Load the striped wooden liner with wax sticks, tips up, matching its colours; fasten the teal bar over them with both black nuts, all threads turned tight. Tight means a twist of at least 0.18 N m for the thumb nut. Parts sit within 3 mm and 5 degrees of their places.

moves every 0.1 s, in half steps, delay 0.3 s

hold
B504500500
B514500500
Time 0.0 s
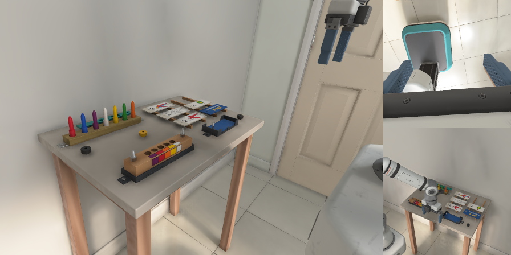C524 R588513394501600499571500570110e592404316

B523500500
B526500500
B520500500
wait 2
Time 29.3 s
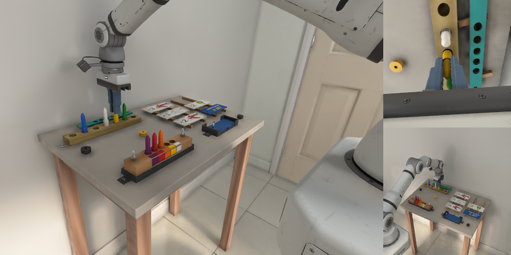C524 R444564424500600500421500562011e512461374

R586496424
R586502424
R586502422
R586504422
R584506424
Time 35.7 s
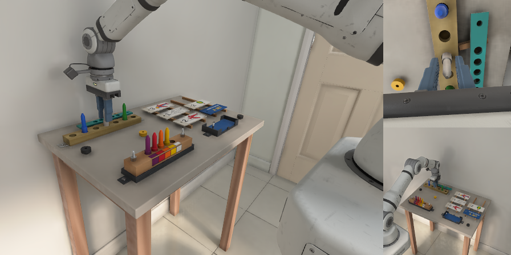C524 R437572418500600500421500562025e506470373

R502498500
R502486500
R502468498
R509440494
R524424488
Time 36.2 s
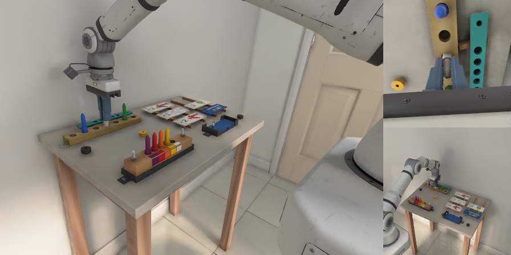C524 R438571418500600500421500562011e507469373

R554436472
R582464457
R598488448
R602496447
R602502447
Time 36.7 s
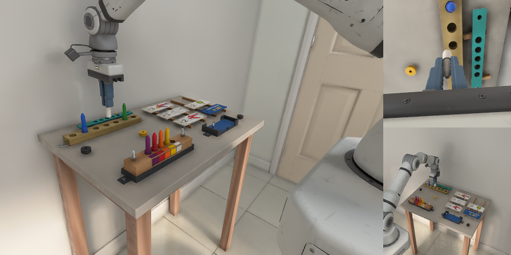C524 R445558414500600500421500562011e514452368

R602502447
R604504447
R602506445
R596512446
R585516452
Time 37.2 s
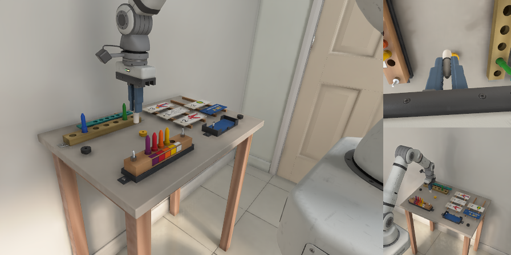C524 R473557399500600500421499562011e527433361

R565516464
R541510477
R520506488
hold
hold
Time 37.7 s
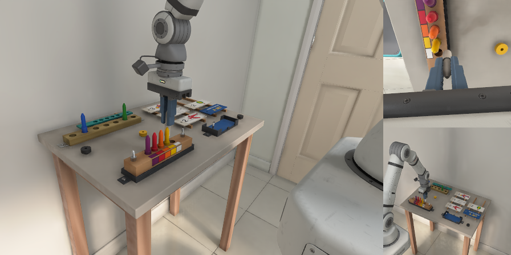C524 R491560389500600500421500562011e535426357

hold
hold
R500508500
R500518498
R500530498
R500534500
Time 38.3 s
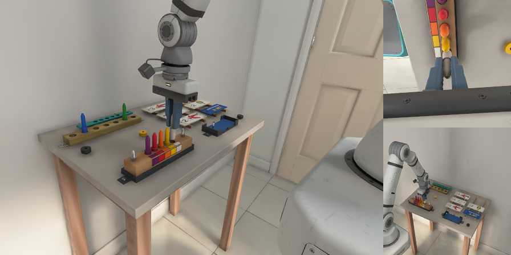C524 R493561388500600500421500562011e535426357

R500532500
R500526500
R500516500
hold
hold
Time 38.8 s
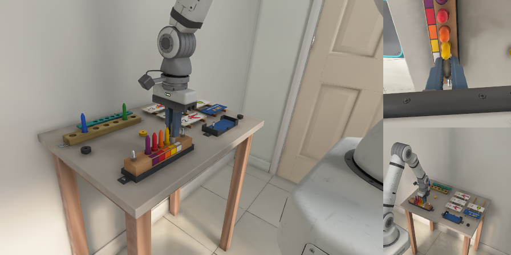C524 R493568388500600500421500562011e531430360

R500502500500500500514
hold
hold
hold
hold
hold
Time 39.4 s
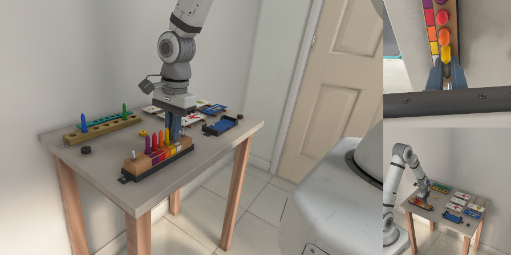C524 R493570388500600500421500562017e530431361

R500492500
R500480500
R496458503
R493438505
R473434521500500500511
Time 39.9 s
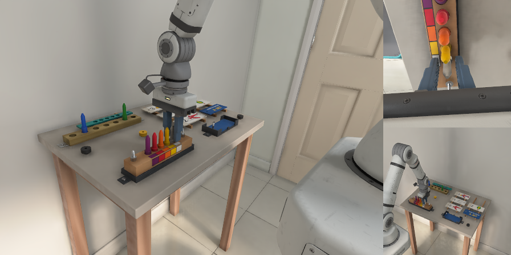C524 R493568388500600500421500562025e531430360

R448452540
R427476556500500500500
R416494564
R414500566
R414502566
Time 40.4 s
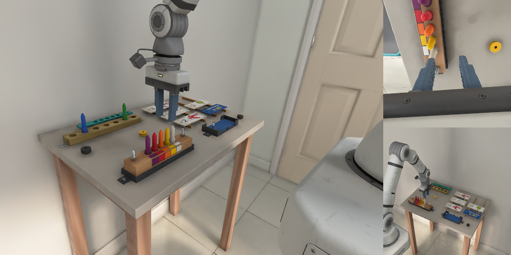C524 R483556395500600500421500562036e533428359

R414502564
R416502564
R416502564
R414502566
R414502566
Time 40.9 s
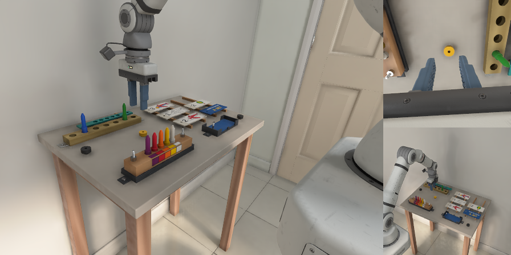C524 R462556412501600500421501562036e522442368

R414502566500498502500
R417512561
R425528556
R444550540
R471568521
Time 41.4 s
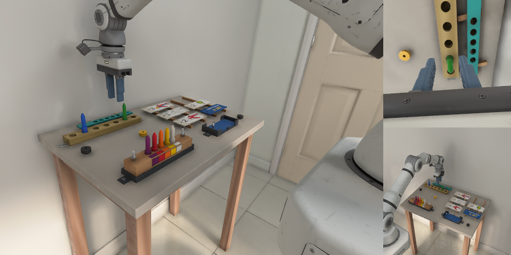C524 R440557428501600500421501561036e510467377

R489568508
R496550503
R498530502
hold
hold
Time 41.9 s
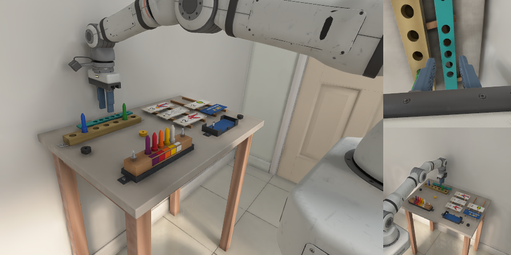C524 R433572434500600500421500561036e505491380

hold
hold
R500512500
R500524498
R500530498
R498526500
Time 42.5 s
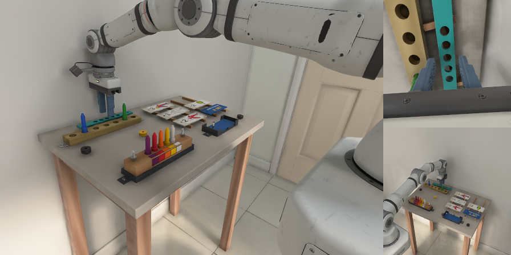C524 R433574434500600500421500561036e505492380

R500516500
hold
R500498500
R500498500500498500485
R500500500
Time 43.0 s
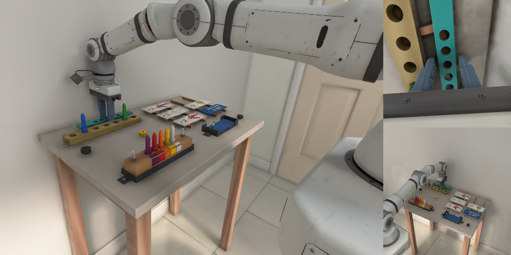C524 R433580434500600500421500561036e505496381

R500500500500500500500
hold
hold
hold
R502498500
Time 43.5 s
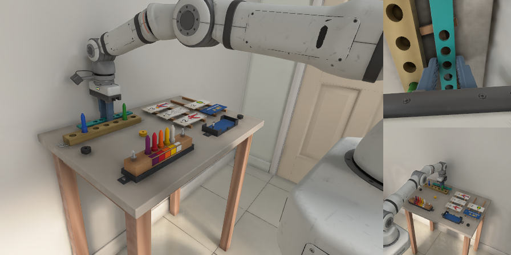C524 R433580434500600500421500561026e505496381

R502486500
R500468500
R500440498
R505420493
R519408480
R536414463
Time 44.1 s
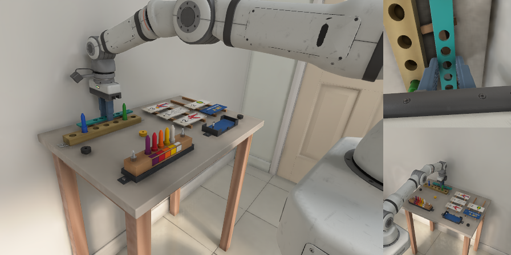C524 R433576434500600500421500561026e505492380

R555438443
R571466429
R579488421
R581496419500502498500
R579500419
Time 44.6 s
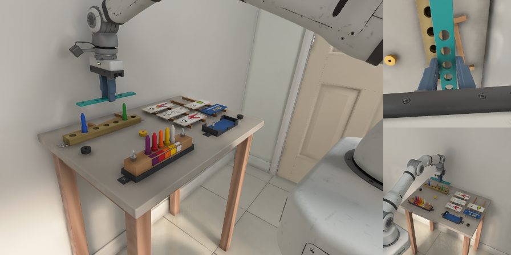C524 R441557425499600500421499561026e512460374

R579502419
R579502419
R579502419
R579502419
R579504421
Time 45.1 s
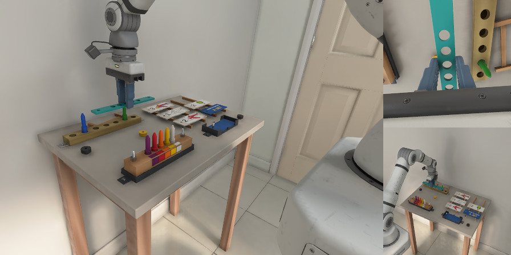C524 R463556403500600501421499562026e523438363

R574506426
R565510434
R548510449
R532506466
R516502485
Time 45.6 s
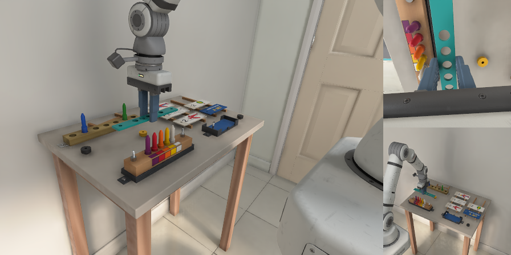C524 R480557385500600501421499562026e531426353

hold
R500500500
hold
hold
R500510500
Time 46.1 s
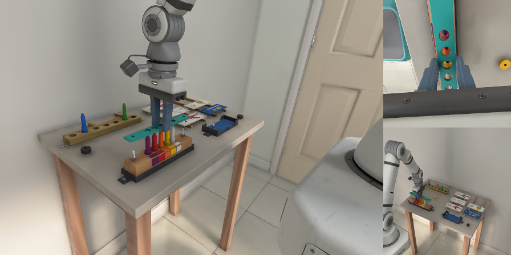C524 R486559379500600500421500561026e533425352

R500522502
R500534502
R500538502
R500536500
R500530500
R500524500
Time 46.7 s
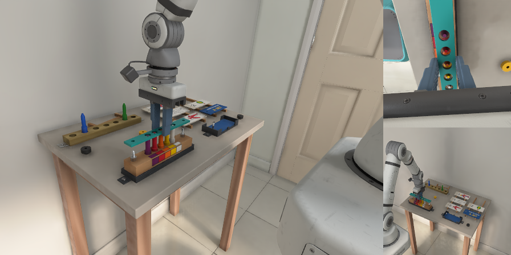C524 R486563379500600500421500561026e530428354

R500520500
R500514500
hold
hold
R500500500
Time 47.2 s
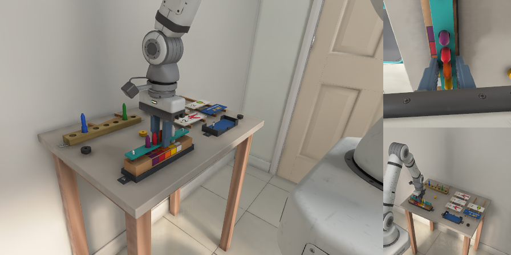C524 R486570379500600500421500561026e526431356

hold
hold
hold
R500500500500500500510
hold
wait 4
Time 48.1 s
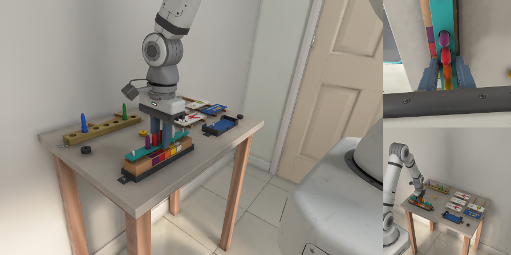C524 R486571379500600500421500561035e526431356

R500494500
R500482500
R502462500
R507438505500502500500
R518430519500506500500
R541450548500512500500
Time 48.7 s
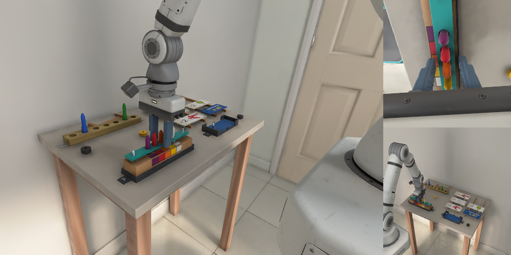C524 R486567379500600500421500561036e528429355

R562480572500518500500
R572500587500520500500
R573506589500522500500
R575508588500522500500
R573508589500522500500
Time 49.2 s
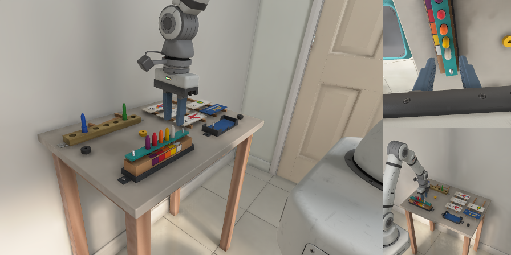C524 R497557392500600500429500570036e540423358

R575508588500522498500
R575508588502522498500
R573508589502522500500
R573508589502522500500
R575508588500522500500
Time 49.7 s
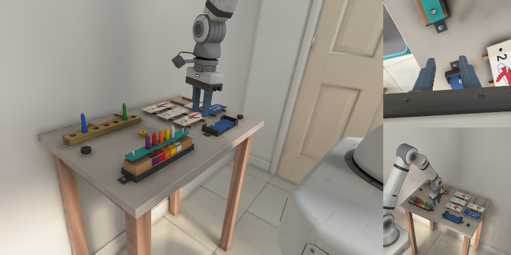C524 R515559414500600500444500583036e548426371

R575508588500522498500
R575508588502522500500
R572508587502520500500
R572508587502520500500
R572508587500522498500
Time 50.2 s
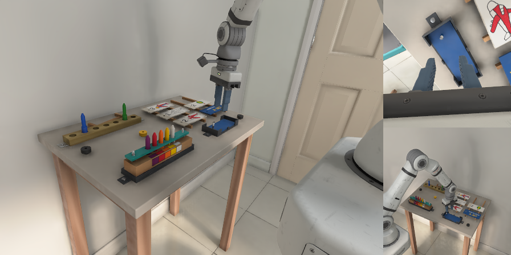C524 R534562437500600500461500592036e558431383

R572514587500522500500
R567524579500520500500
R556544565502516500500
R539556546502512498500
R521552525
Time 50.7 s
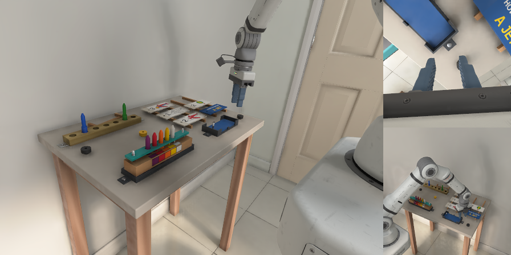C524 R552565458499600499478500598036e568439396

R508534509
R502516502
R500504500
hold
hold
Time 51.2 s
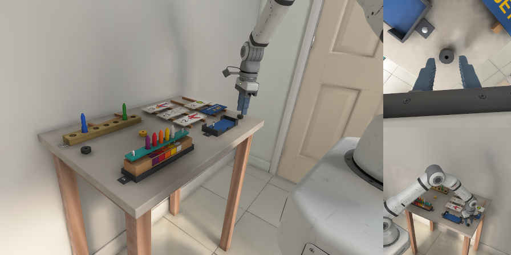C524 R558575464500600500483500599036e569448403

R498510498
R495520497500498502500
R495528497
R498524498500498500485
R500516500
hold
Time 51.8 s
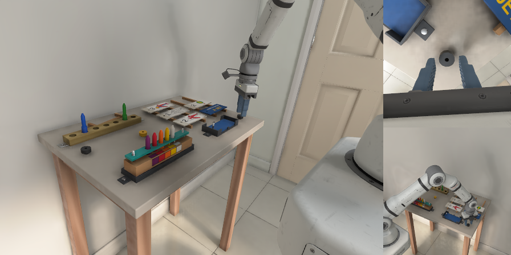C524 R557579464500600500483500598036e569450404

hold
hold
hold
R500498498
R500486498500496500500
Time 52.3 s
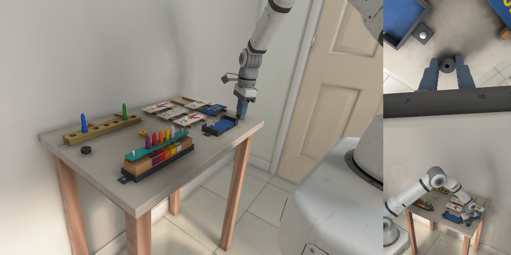C524 R557581464500600500482500598024e569451405

R498472498500490500500
R495446495500478500500
R487428486500464500500
R469426465500448500500
R453442443500438500500
R440464427500436498500
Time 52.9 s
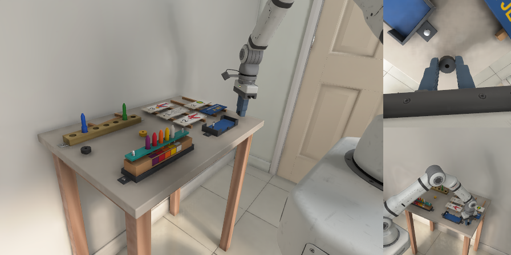C524 R556573463500600500472500596024e569445400

R433480421500436498500
R430490417500436500500
R430490417498436500500
R430490417498438500500
R430490417500438500500
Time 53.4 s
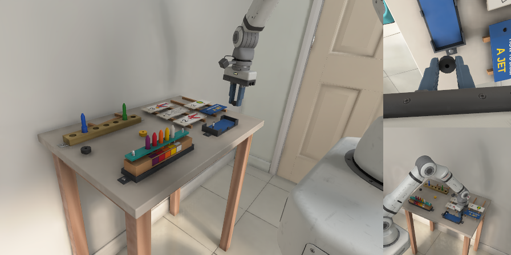C524 R543562448500600501426500568024e561433388

R430490417500438500500
R430490417500436500500
R430490417498436500500
R430490417498438500500
R430490417500438500500
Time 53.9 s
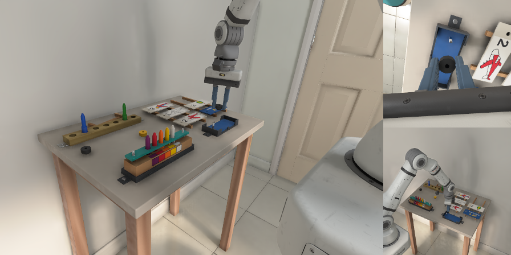C524 R525560427501600501402500519024e552427376

R431490419500438502500
R436490424500442502500
R443492431498448500500
R456494449498460500500
R472494466500474500500
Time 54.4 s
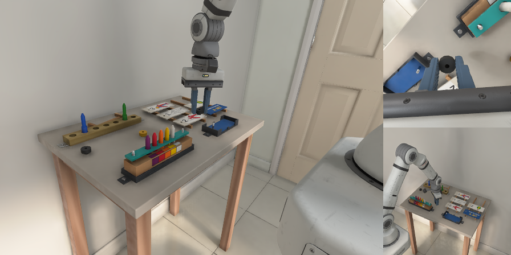C524 R508558406500600501407500464024e544424364

R487496484500488500500
hold
hold
hold
hold
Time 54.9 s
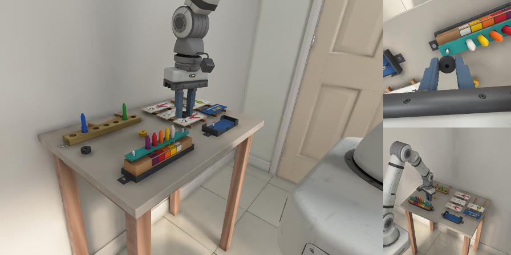C524 R499556396500600500419500441024e541423360

R502514502
R502528502
R502540500
R500540500
R502534500
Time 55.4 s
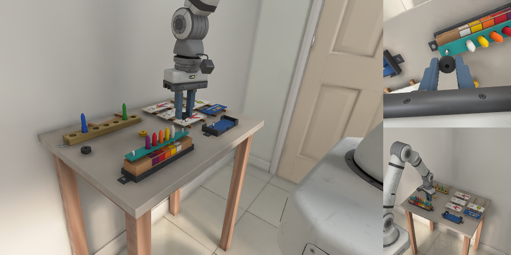C524 R500560397500600500419500441024e540424361

R500526500500508502500
R500514500500550502500
R500506500500596500500
R502502500498622500500
R502502500498628500500
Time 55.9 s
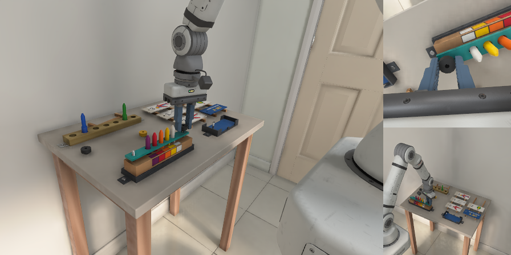C524 R500566396499600500412500452024e536428364

R502502500498630500500
R500502500498630500500
R500502500498628500500
R502502500498628502500
R502502500498630502500
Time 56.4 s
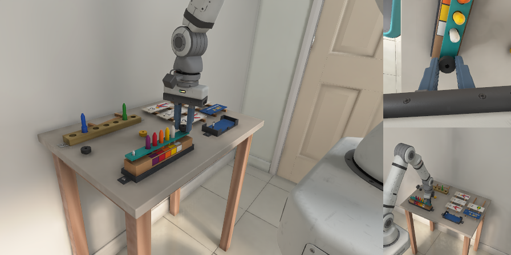C524 R500566396500600500417500556024e536429364

R502502500498630500500
R502502500498628500500
R502502500498628500500
R502502500498630500500
R502502500498630500500
